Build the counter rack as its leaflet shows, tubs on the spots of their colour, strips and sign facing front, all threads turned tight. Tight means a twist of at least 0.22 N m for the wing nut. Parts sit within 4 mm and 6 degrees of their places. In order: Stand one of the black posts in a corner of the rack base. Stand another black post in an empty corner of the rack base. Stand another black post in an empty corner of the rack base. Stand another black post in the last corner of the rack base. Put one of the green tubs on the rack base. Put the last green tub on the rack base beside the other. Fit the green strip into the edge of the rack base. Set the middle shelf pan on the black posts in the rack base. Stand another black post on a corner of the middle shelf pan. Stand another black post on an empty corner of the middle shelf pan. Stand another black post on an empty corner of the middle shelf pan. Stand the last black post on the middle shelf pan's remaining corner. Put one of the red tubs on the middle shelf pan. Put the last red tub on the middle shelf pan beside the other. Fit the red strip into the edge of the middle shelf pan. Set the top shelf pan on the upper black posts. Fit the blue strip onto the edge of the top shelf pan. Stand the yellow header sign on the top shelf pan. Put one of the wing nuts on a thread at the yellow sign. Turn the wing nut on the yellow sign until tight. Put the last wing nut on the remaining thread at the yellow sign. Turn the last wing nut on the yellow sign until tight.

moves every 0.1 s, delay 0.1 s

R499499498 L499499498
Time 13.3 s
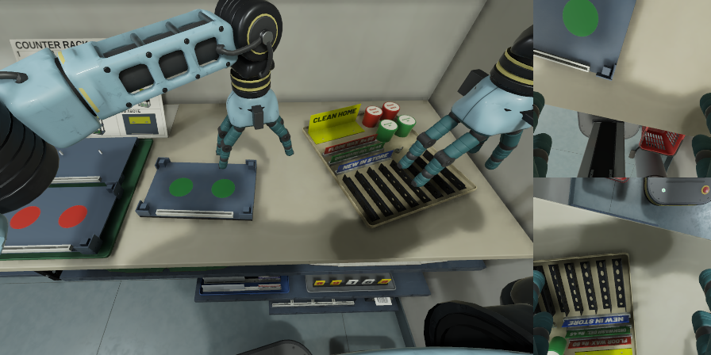C551 R573570314500600500403500475112t519434631i519566631m481566631r481434631e622533258 L496585336500600500597500525112t519566631i519434631m481434631r481566631e437537286 E485551

L498499499
L492499500500498500500
L482499502500496499500
L468498504500492499500
L453497505500488499500
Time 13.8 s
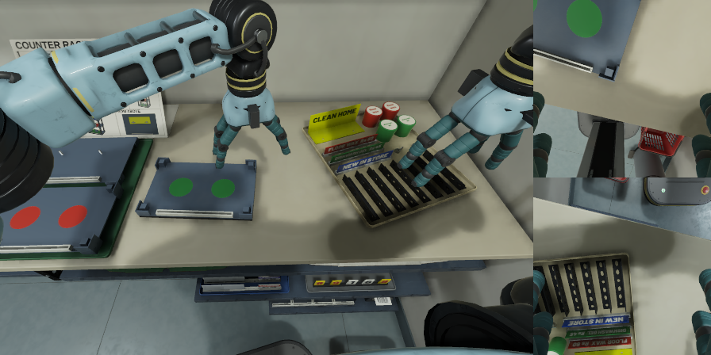C551 R573570314500600500403500475112t519434631i519566631m481566631r481434631e622533258 L493585336500600500596500528112t519566631i519434631m481434631r481566631e436537286 E485551

L437497505500485499500
L423497503500481499500
L411498498500478498500
L401499491499475498500
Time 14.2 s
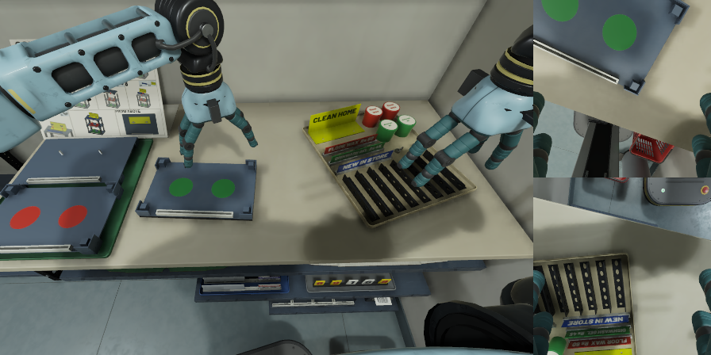C551 R573570314500600500403500475112t519434631i519566631m481566631r481434631e622533258 L475584338502600500590498543112t519566631i519434631m481434631r481566631e423537284 E485551

L394501482499472498500
L389503472498470498500
L389505461498468498500
L391507450498467499500
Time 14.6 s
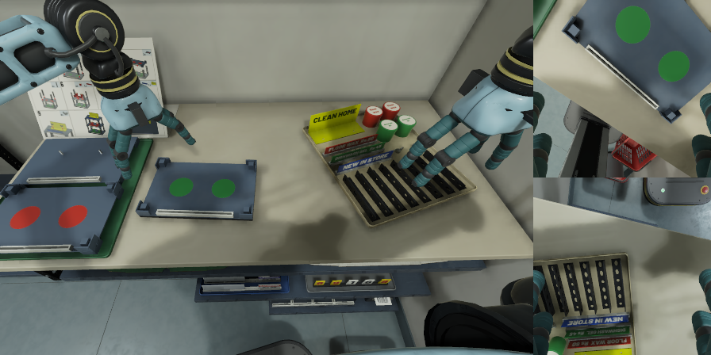C551 R573570314500600500403500475112t519434631i519566631m481566631r481434631e623532258 L443584334504600501574496567112t519566631i519434631m481434631r481566631e401538272 E485551

L397509439498467499500
L405510431497467499500
L416511424497467498500
L428512421497468498500
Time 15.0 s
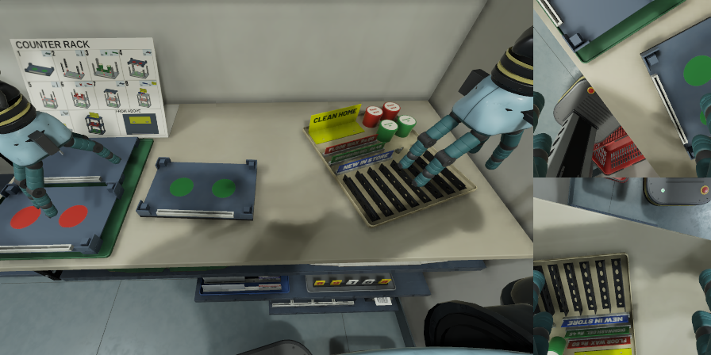C551 R573570314500600500403500475112t519434631i519566631m481566631r481434631e623532258 L412587317506600502547496588112t519566631i519434631m481434631r481566631e382542249 E485551

L441513421497470499500
R501500499 L453512423496472499500
L464511428496475499500
L474510435497477499500
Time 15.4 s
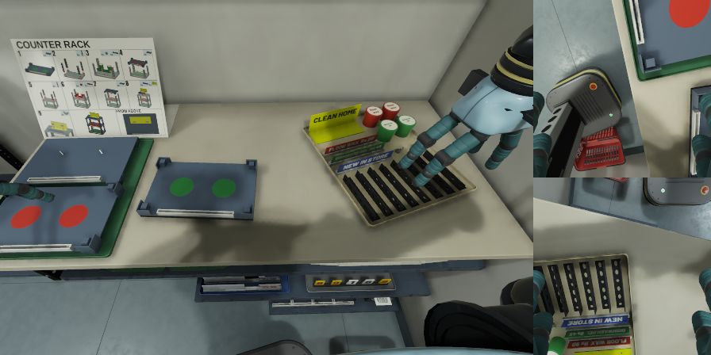C551 R573570314500600500403500475112t519434631i519566631m481566631r481434631e623533259 L394591294508600502517497598112t519566631i519434631m481434631r481566631e375547222 E485551

L482509445497481499500
L488507455497484499500
L492505466498488499500
L496503477
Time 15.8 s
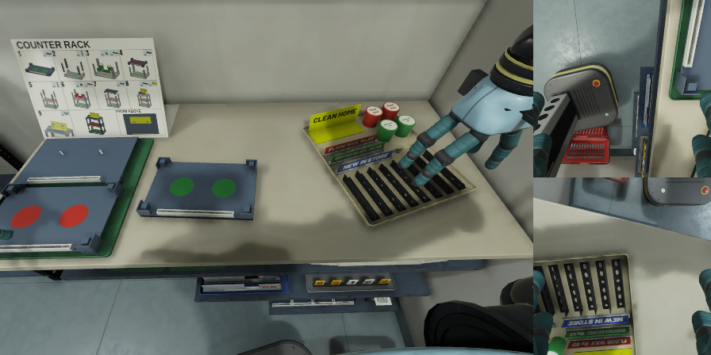C551 R573570314500600500403500475112t519434631i519566631m481566631r481434631e623533259 L388594277508600501497499600112t519566631i519434631m481434631r481566631e376550203 E485551

L498501487499496500500
hold
hold
hold
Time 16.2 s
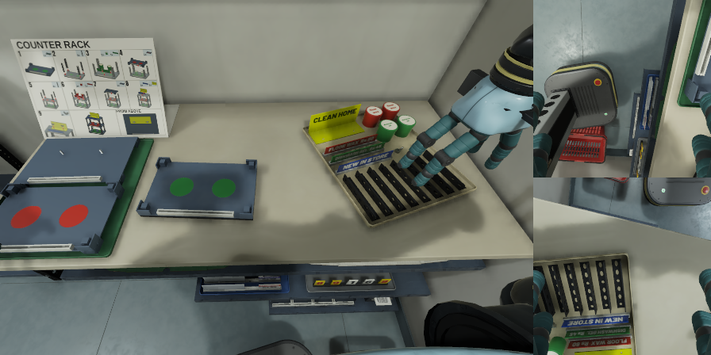C551 R573570314500600500403500475112t519434631i519566631m481566631r481434631e623533259 L387594273509600501492500600112t519566631i519434631m481434631r481566631e378551197 E485551

hold
hold
hold
L501499498
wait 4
B504505498
B512514494
B521524489
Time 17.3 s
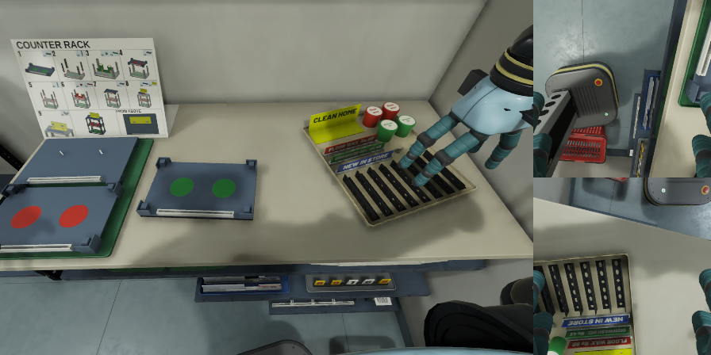C551 R573570314500600500403500475112t519434631i519566631m481566631r481434631e622533259 L387594273508600501492500600112t519566631i519434631m481434631r481566631e378551197 E485551

B528533486
B535541483
L497502501 B540547480
B544550478
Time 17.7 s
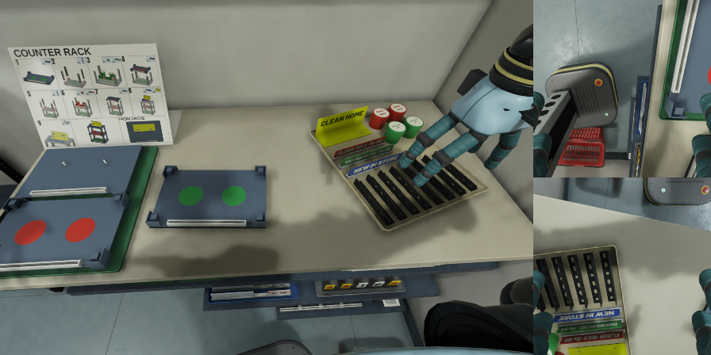C551 R573570314500600500403500475112t519434631i519566631m481566631r481434631e620533260 L387594273508600501492500600112t519566631i519434631m481434631r481566631e374551200 E485551

B544551478
B544550479
B541547480
B536542482
